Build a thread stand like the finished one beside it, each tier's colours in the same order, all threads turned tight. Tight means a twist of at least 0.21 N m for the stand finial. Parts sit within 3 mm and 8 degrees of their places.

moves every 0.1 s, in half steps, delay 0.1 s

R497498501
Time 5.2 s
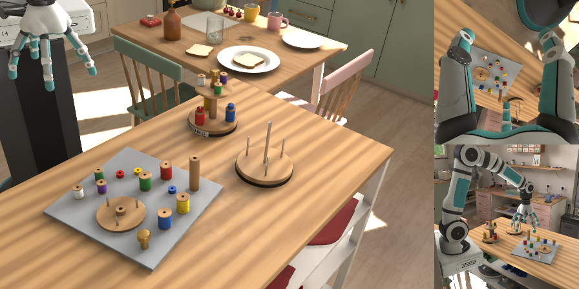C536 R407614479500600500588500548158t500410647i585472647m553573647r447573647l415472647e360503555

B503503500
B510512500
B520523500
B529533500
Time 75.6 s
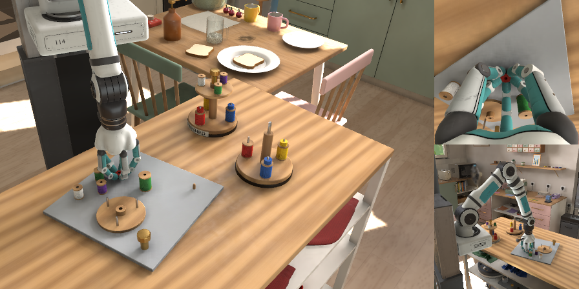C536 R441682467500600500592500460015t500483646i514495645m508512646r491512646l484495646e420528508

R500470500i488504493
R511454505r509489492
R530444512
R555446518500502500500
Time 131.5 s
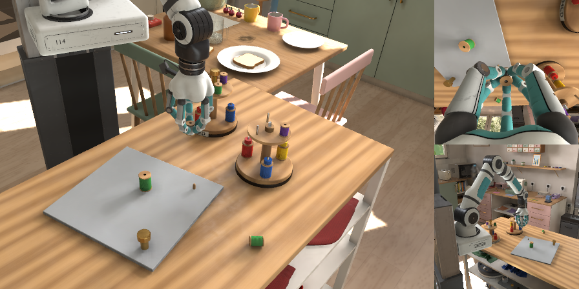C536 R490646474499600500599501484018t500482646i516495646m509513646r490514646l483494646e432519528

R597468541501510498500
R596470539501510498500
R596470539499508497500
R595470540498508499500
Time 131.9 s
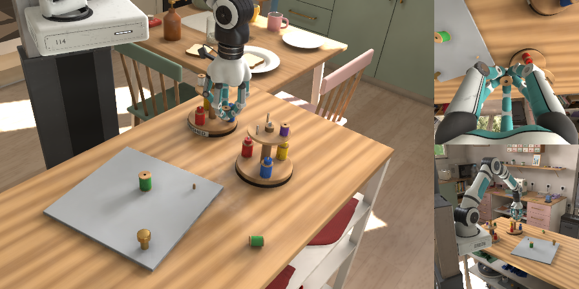C536 R511640482500600500597501477018t500482646i516495646m509513646r490514646l483494646e440523532

R587472538500508500500
R579480532
R561496524501502498500i485502492m492489493r507488493
R542514519
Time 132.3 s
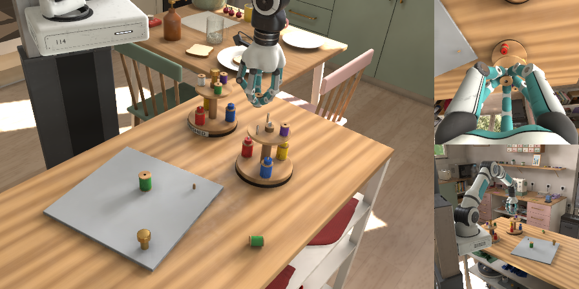C536 R531634490499600500596501472018t500482646i516495646m509513646r490514646l483494646e449530535

R521524511
R507524504
hold
R497502501
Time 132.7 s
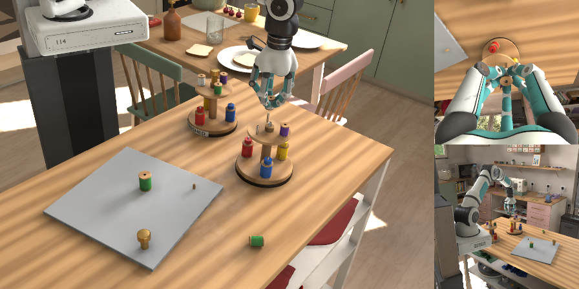C536 R538639493500600500596501471018t500482646i516494646m509513646r490514646l483494646e454535535

hold
hold
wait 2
R494498501
hold
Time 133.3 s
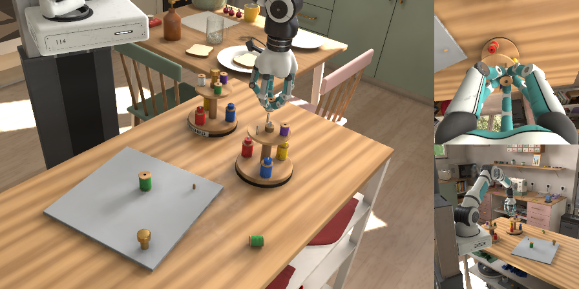C536 R538640493500600500596500471018t500482646i516494646m509513646r490514646l483494646e454535535

R496496500
hold
hold
hold
R496502502498502496500
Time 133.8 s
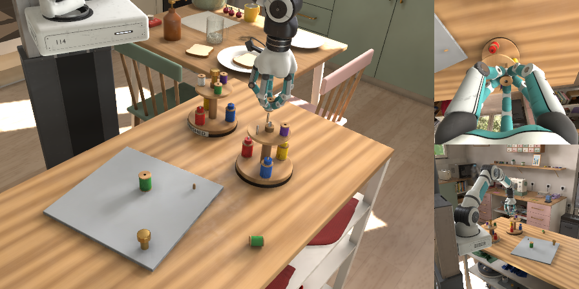C536 R537639493500600500596500471018t500482646i516494646m509513646r490514646l483494646e454535535

R495508504497502493500
R496512502499500494500
R497514501
R497514501
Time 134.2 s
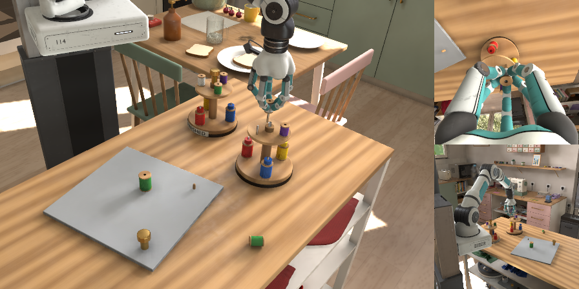C536 R537641493503600499596497471018t500482646i516494646m509513646r490514646l483494646e453534535

R497508501
R497502501
Rt500510495r506487493l514504493
hold
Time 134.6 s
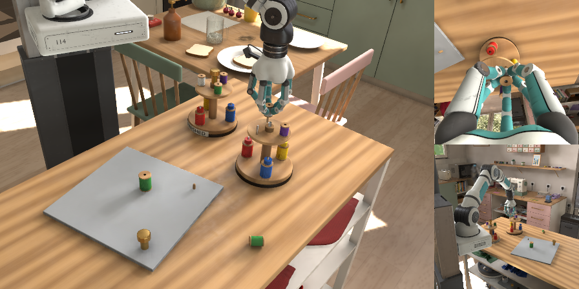C536 R537644493503600499596497471018t500482646i516494646m509513646r490514646l483494646e454535535

hold
R497510501
R499520502i486503492m493489493r507488492l514506491
R499522502
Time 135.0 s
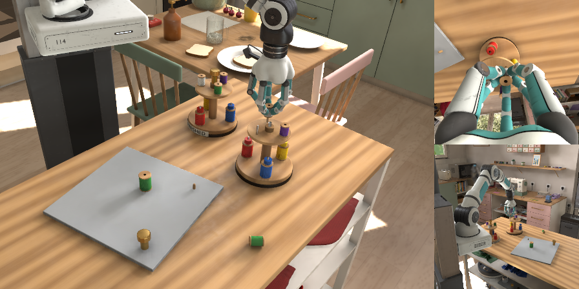C536 R537645493503600499596497471018t500482646i516494646m509513646r490513646l483494646e454535535

R499516502
R497508501
hold
hold
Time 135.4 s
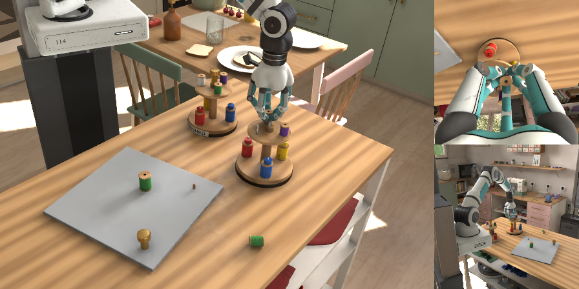C536 R538649493503600499596497471018t500482646i516494646m509513646r490513646l483494646e455537534

hold
Rt500505498i492501497m496495497r503494497l507503497
R497498501500502500500t500501500i499500500m500499500r500499500l501500500
Rt500499500i501500500m500501500r500501500l499500500
hold
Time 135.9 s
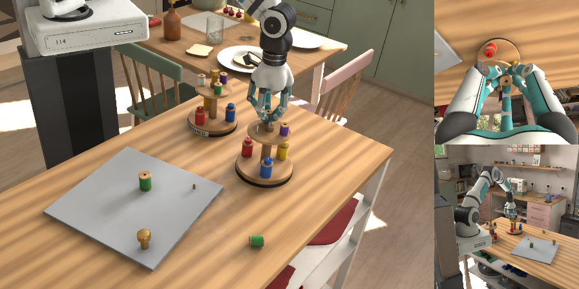C536 R538649493503600499595497470020t500481647i517494647m510513647r489514647l482493646e455537534

Rt500499499i501500499m500500499r500500499l499500499
Rm501501499r499500499
R496496502t500495500i505498500m503504500r496504500l495499500
R497490501500498500500t500493500i506498500m505507500r495507500l494498500
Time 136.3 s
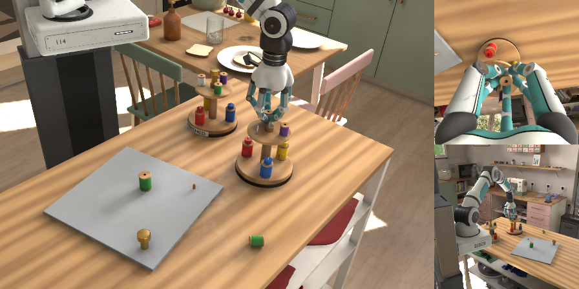C536 R538649493503600499595497470022t500479646i518494646m511515646r489515646l481493646e455537534

R497476501500500500500t500495500
R497462498500506500500t500498500r498503500
R493448489500518500500t500500501l499500501
R490440478502530501500
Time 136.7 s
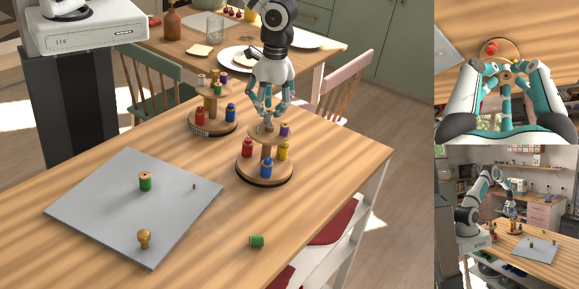C536 R537643492503600499594497467036t500474646i524492646m515521646r485521646l475491646e454535535

R488444469501534503500
R487456464502532504500
R488470467501522503500
R490482475502512501500
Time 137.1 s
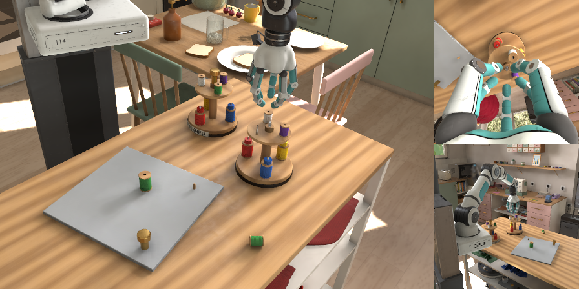C536 R535633485501600500584499446036t500474647i524492646m515521646r485521646l475492647e452533533

R493490489500506500500
hold
R497498501
hold
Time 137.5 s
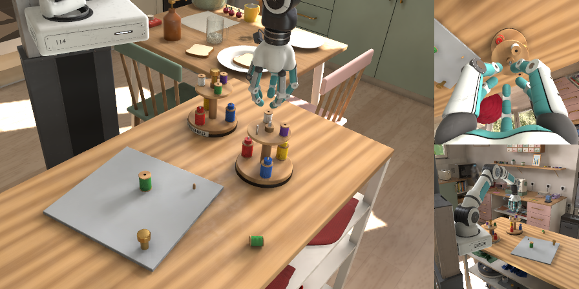C536 R535631483500600500582500443036t500474647i524492646m515521646r485521646l475492647e451534532

Rr500500501
Rt500509500i500501502m499499502r501499502l500501502
Rt500525498i500503505m499499504r501501506l502504504
Rt500541489i500504507m499499508r501502508l500505506
Rt500539486i500504506m502503508r502501506l495504507
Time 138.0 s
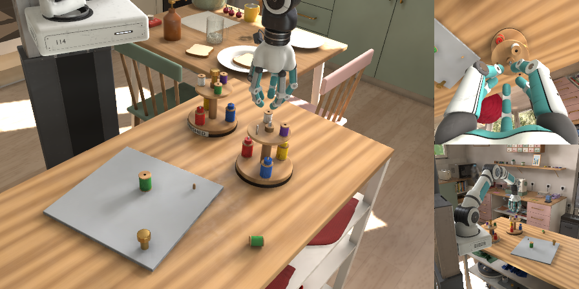C536 R535632483500600500582500443030t500483647i525492649m515521648r485521649l475493649e451534532

Rt500528486i499503504m500501505r504498502l499504504
Ri500501502m498498501l498502502
Rt500503498i495502499r502498500l505502499
Rt500497502i494501495m496495496r501498498l507501496
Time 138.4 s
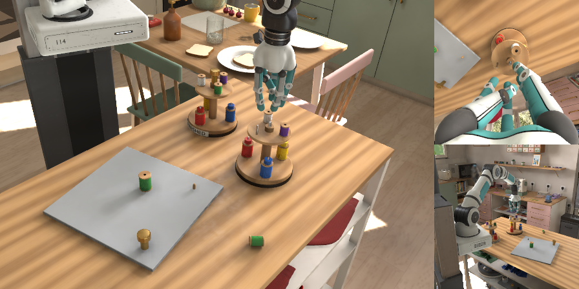C536 R535632483500600500582500443035t500523633i526496656m517524656r487522655l471497655e451534532

Rt500489508i493500484m496495485r501496486l508499484
Rt500486509i500496467m499498466r499497468l503496467
Rt500484510i504495461m502502459r496502461l498494460
Ri509495472m504507469r497506470l492494470
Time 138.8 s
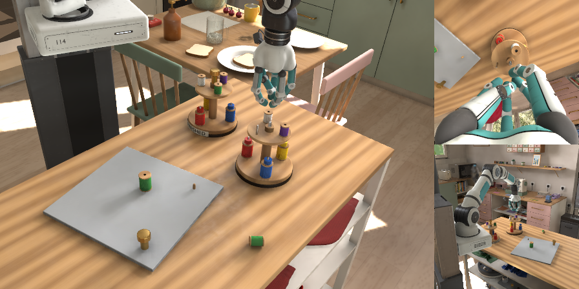C536 R535632483500600500582500443021t500518636i515497639m512514642r488515642l483498639e451534532

Rt500489507i509497485m502507482l492496485
Rt500493503m502504494r498504496
Ri503499497m502502497r498502497l497499498
Rt500495502m498498501r501498501l503501501
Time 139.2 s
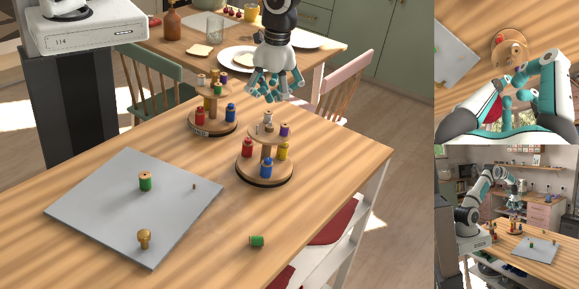C536 R535632483500600500582500443020t500503645i525492609m515521610r485521612l476492609e451534532

Rt500495502m498498501r501498501l503501501
Rt500495502m498498501
Rt500495502m499498501r501498501l503501501
Rt500495502m499498501r501498501
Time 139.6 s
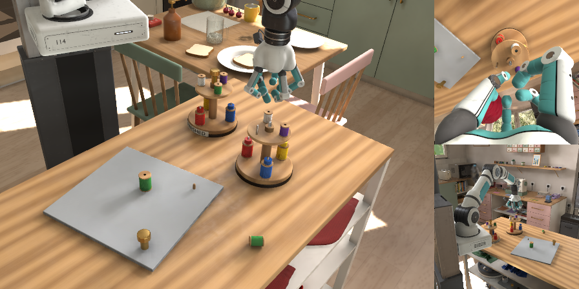C536 R535632483500600500582500443018t500497647i526492608m514519610r486520613l478493610e451534532

Rt500495502m499498501r502498501l503501501
Rt500495502m498498501r502498501l503501501
Rt500495502m498498501r502498501
Rt500495501m498498501r501498501l503501501
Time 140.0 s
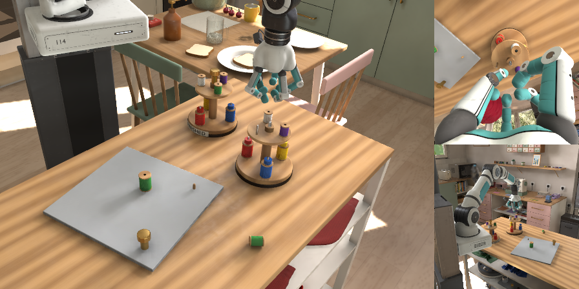C536 R535632483500600500582500443019t500491650i526492608m512517611r488518614l481494611e451534532

Rt500495501m499498501r501498501
Rt500495501m499498501r501498501l503501501
Rt500495501m499498501r502498501l503501501
Rt500495501m498498501r502498501
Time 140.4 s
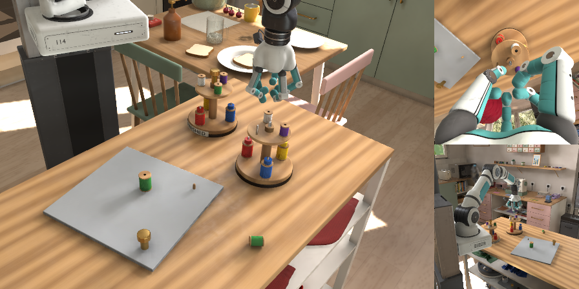C536 R535632483500600500582500443019t500485651i526492608m511515613r489515615l484495612e451534532

R496496500t500495501m498498501r502498501l503501501
R491498488501506498500t500495501m498498501r501498501
R489500472502514497500t500495501m499498501r501498501l503501500
R484502454503522495500t500495501m499498501r501498501l503501500
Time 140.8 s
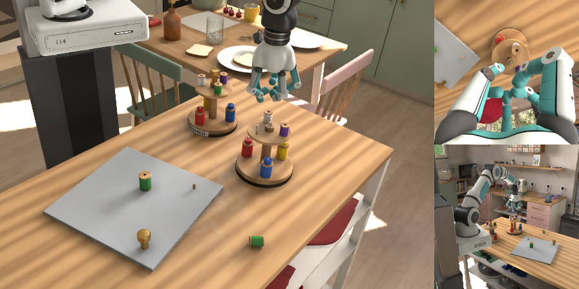C536 R534631482501600500581500441019t500478653i526492608m509513614r491513617l487496614e451534531

R479502442501528494500t500495501m499498500r502498500
R478500437503530492500t500495501m498498500r502498500l503501500
R480502438503530492500t500495500m498498500r502498500l503501500
R480504438501530491500t500495500m498498500r501497500
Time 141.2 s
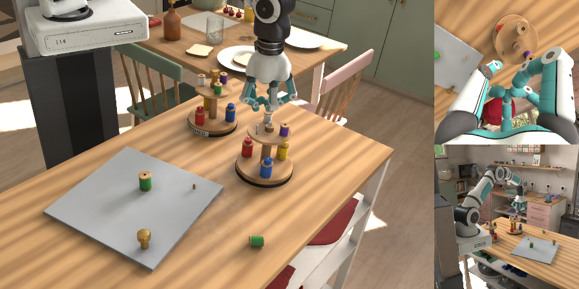C536 R531632470505600502568498427020t500472654i526492608m508511615r492511617l490497614e449536525

R480504438501530491500t500495500m498498500r501497500l503501500
R480506438501530491500t500495500m498498500r501497500
R482512437501530491500t500495500m499498501r502498500l503501500
R486514439499528490500t500495500r502498501
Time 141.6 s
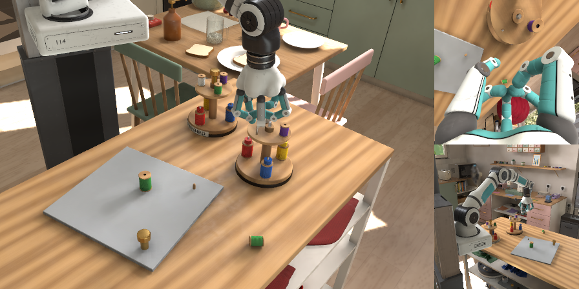C536 R527634456511599501549495413022t500466654i526492608m506509616r493510619l492497614e446539519

R486516439499526490500t500495500m499499501l502502500
R488520440499524490500t500495500m499500502r501499501l502502500
R491524443499522490500t500495500r501499501l502502500
R493528444497520489500m499500502r500499501l502502500
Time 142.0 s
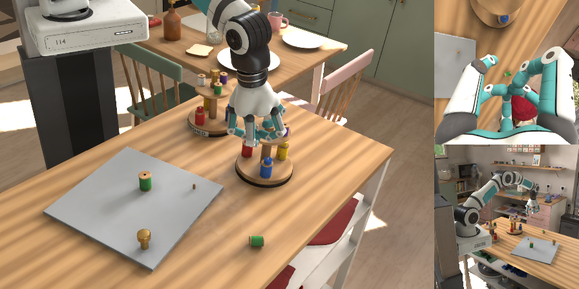C536 R525638443518598498531493405025t500460654i526492608m507507618r493510621l494497616e445544512

R496530446497518489500r500499501l502502500
R498534447497518489500t500500499m499500502r500499501l502502500
R499536448496516488500r500499501
R500538451496514488500t500501499m499501502r500499501l503502500
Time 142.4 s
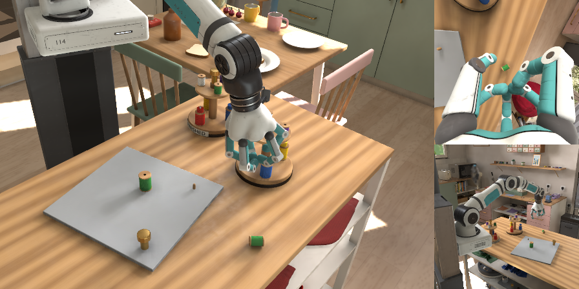C536 R525645430525597494516490402028t500457654i526492608m507508620r493510624l495497618e444552506

R501542453496514491500t500502499r500499501
R500546458496512491500t500503499m499501502r500499501
R500548462496512491500t500503499r500499501l503502497
R499552471497510493500t500503499m499500502r500500501
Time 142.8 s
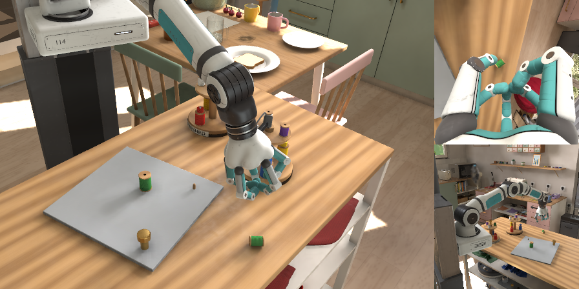C536 R526655420531594489505487401027t500459652i526492608m507509622r492511626l496498620e444563501

R498558480498506496500t500503499r500500502l503502497
R496554491498502496500t500503499m500500502
R497544498t500503499m500500502r500500502l503501497
R497530501t500503499l503501497
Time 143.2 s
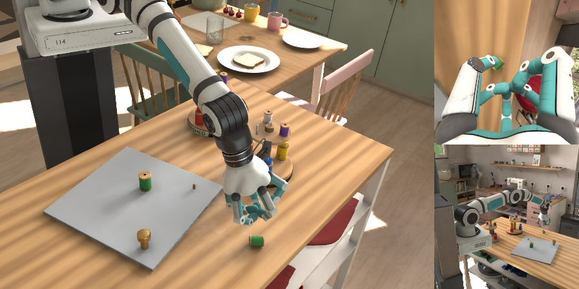C536 R526667415534593486499486401026t500463651i526492608m508509624r492511628l497499619e445574499

R497522501m499500502r500501502l503501497
R497510501t500502499m499501502r499501502l503501497
R496502502t500502499m500501502l503501498
Rt500502499m500501502r499501502l503501498
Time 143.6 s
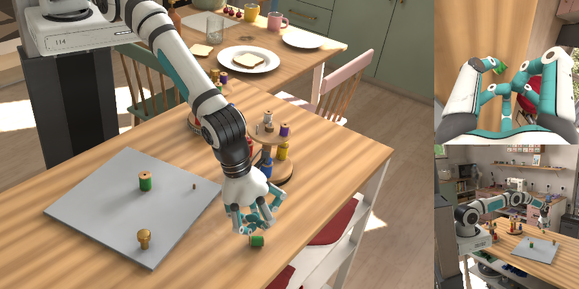C536 R526673414534593486499485401025t500466650i526492608m508510627r492512630l500499616e445578498

Rt500502499m501501502l503501498
Rt500502499r499501502l503501497
Rt500502499m501501502r499501502l503501497
Rt500502499l503501497
Rt500502499m501501502r499501502l503501497
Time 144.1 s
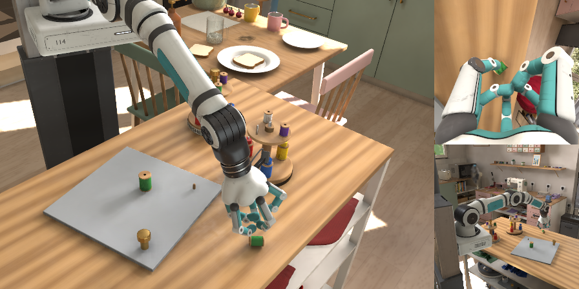C536 R526673414534593486499485401025t500469648i526492608m508512630r490513633l504501612e445577498

Rt500502499
Rm501501502r499501502l503501497
Rt500501499
Rt500501499m500501502r499501502l503501497
Rt500501499m500501502l503501497
Rt500502499r499501502
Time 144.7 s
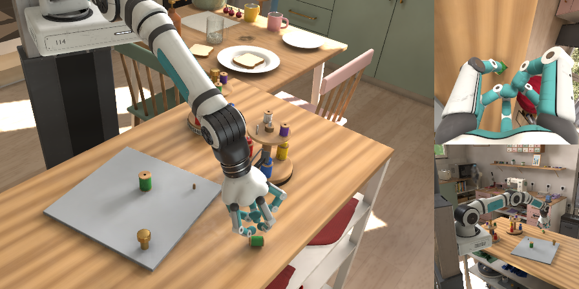C536 R526673414534593486499485401026t500472646i526492608m509513633r489514636l509503608e445577498

Rt500502499m501501502r500501502l503501497
Rt500502499m501501502r500501502l502501497
Rt500501499r499502502l502501497
Rt500501499m501501502r499502502l502501497
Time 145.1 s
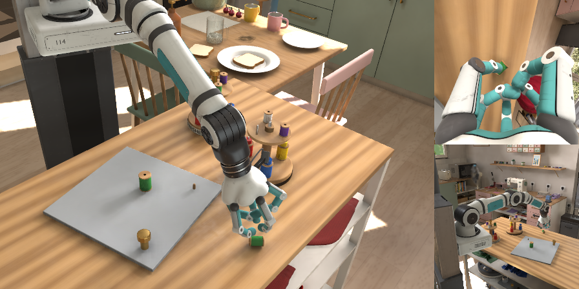C536 R526673414534593486499485401026t500474645i526492608m510515636r488516639l512504604e445577498

Rt500501499r499502502l502501497
Rt500501499m501501502l502501497
Rt500501499m501501502r499501502l502501497
Rr499501502l502501497
Rm501501502r499501502l502501497
Rm501501502r499502502l502501497
Rm501501502r498502502l502500497
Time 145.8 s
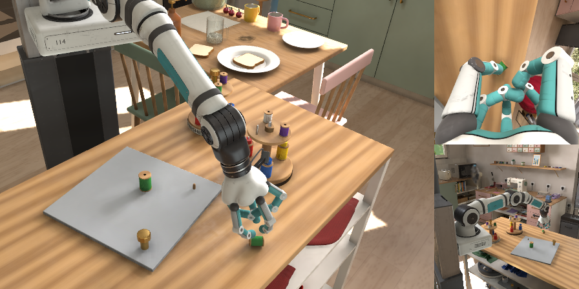C536 R526673414534593486499485401029t500476643i526492608m512516639r486519643l515505599e445577498

Rm501502502l502500497
Rm501502502r498502502l502500497
Rm501502502l502501497
Rm501502502r499502502l502501497
Rm501502502
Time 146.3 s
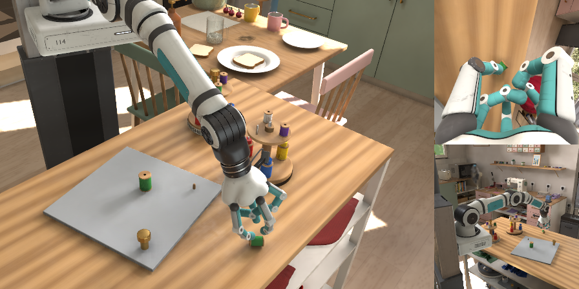C536 R526673414534593486499485401033t500476643i526492608m513519642r484521645l518506595e445577498

Rm501502502
Rm502502502
hold
Rm502502502
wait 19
R497504501
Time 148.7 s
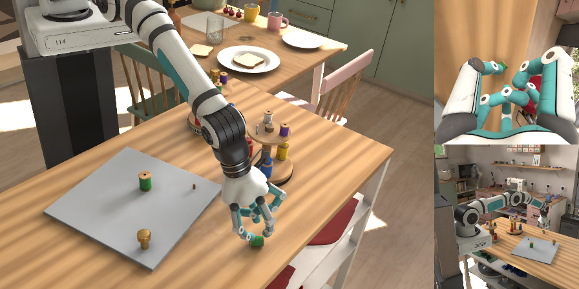C536 R526673414534593486499485401038t500476643i526492608m517523647r484523647l520507593e445577498

R497510501
R497518501
R497522501
R496526502500498500500
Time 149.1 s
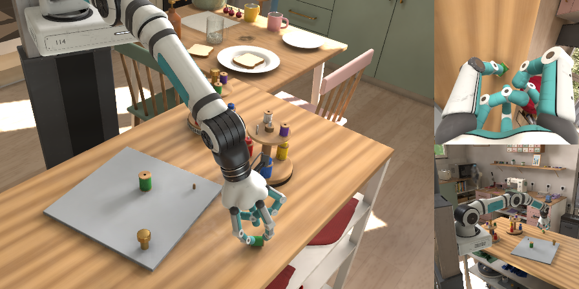C536 R526676414534593486499485401038t500476643i526492608m517523647r484523647l520507593e445580498

R497522501
R496520502
R497516501
R497512501500498500500
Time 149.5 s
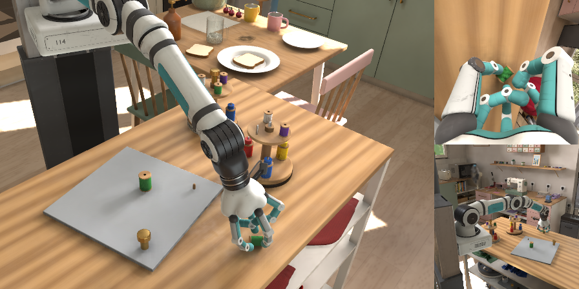C536 R526681414534593486500485401038t500476643i526492608m517523647r484523647l520507593e445585498

R496508502
R497502501
hold
hold
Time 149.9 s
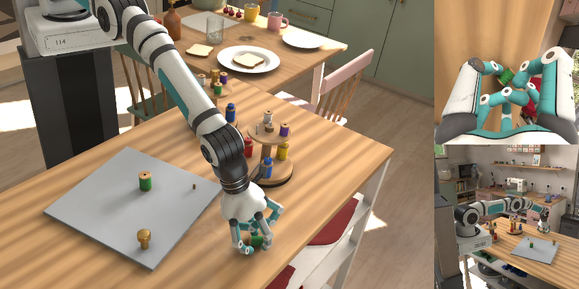C536 R526684414534593487501485401038t500476643i526492608m517523647r484523647l520507593e445588498

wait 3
Rt500503502m498498500r502498500
Rm497496499r503496499
Rr503496499
Rt500503502m497495498r503495498
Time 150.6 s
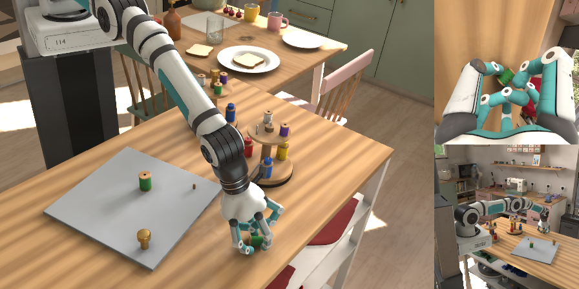C536 R526684414534593487501485401034t500478645i526492608m515522647r485521647l520507593e445588498

Rt500504501m497496498r503496498
Rt500505500m497496498r503496498
Rt500508498m497496499r503496499
Rt500509496
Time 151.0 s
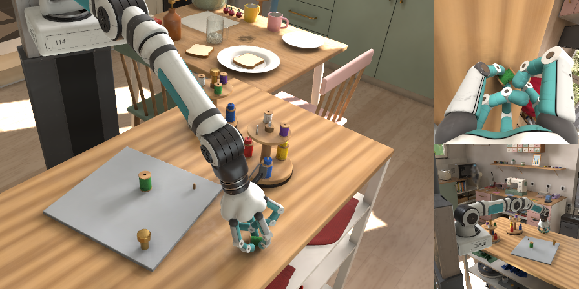C536 R526684414534593487501485401025t500481647i526492608m512517645r488517645l520507593e445588498

Rm498496499
Rm498495498r502495498
Rt500506497
Rr502494497
